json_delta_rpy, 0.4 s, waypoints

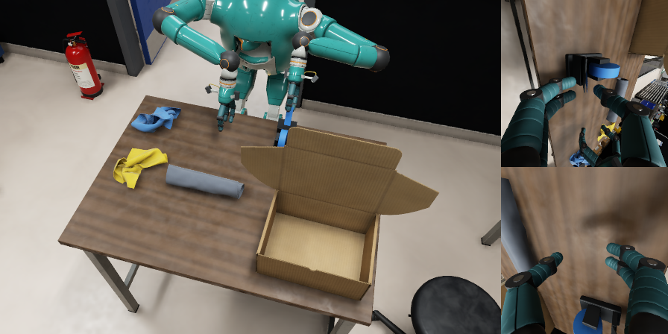R 598 4 75, 36 -1 -93, -93 5 -36, 64, tips 0 -41 145, 12 40 146, -12 40 147. L 502 229 120, 64 0 -77, 77 -1 64, 25, tips 0 22 146, 12 -20 146, -12 -20 146. Base. Camera 1575 344 1184, -58 -14 -80, -25 97 1

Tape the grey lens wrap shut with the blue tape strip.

{"right": {"position": {"x": -0.4, "y": 0.2, "z": 0.3}, "rotation": {"roll": -0.2, "pitch": -0.1, "yaw": 0.2}, "thumb": {"thumb_x": 0.0, "thumb_y": -0.1, "thumb_z": 0.0}, "index": {"index_x": 0.0, "index_y": 0.4, "index_z": -0.2}, "middle": {"middle_x": 0.0, "middle_y": 0.8, "middle_z": 0.0}}, "left": {"position": {"x": 5.1, "y": -0.3, "z": -3.5}, "rotation": {"roll": 0.4, "pitch": 0.2, "yaw": 0.0}, "grip": 0.21, "thumb": {"thumb_x": 0.0, "thumb_y": 0.3, "thumb_z": 0.1}, "index": {"index_x": 0.0, "index_y": -0.4, "index_z": 0.1}, "middle": {"middle_x": 0.0, "middle_y": -0.4, "middle_z": 0.1}}, "base": {"forward": 0.5, "left": 0.0, "turn_left": 0.0}}
